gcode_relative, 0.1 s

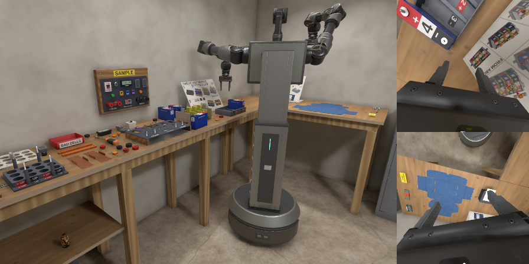R 535 -308 1332, 0 0 -100, 0 100 0, 110. L 460 388 1033, 0 0 -100, 4 100 0, 63. Base. Camera -1723 107 1321, 93 23 -30, 24 -97 0

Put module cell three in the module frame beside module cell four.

T2 G91 G1 X-0.7 Y0.8 Z0.1
M100 (base) 0.0 0.0 1.5
